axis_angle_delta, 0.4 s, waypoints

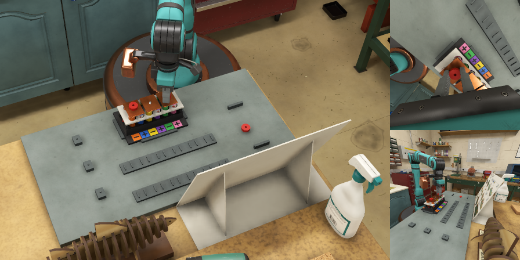R 595 -180 107, 0 0 -100, 94 -34 0, 24. Base. Camera 1774 -478 1411, -61 20 -77, 26 96 5

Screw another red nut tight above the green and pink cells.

position: 0.0 -0.1 0.1; rotation: 0.00 0.01 -1.00 10.3; gripper: 0.0
base: 0.0 0.1 0.0
